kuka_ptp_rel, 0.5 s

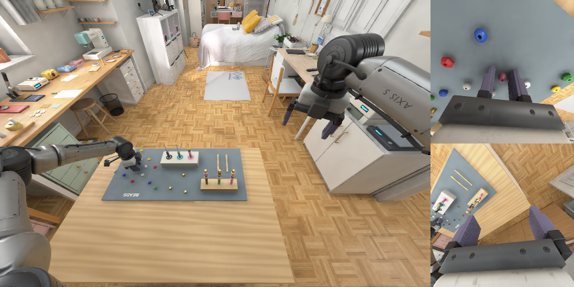R joints 112 5 -98 54 -69 98 -131, 624 -13 431, 0 0 -100, 0 -100 0, 94. L joints 72 85 -108 84 92 -54 -44, 364 640 23, 0 0 -100, 68 73 0, 28. Torso joints 374. Base. Camera 227 41 701, 56 35 -75, 53 -85 0

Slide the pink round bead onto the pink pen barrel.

L: GRIP(11.1)
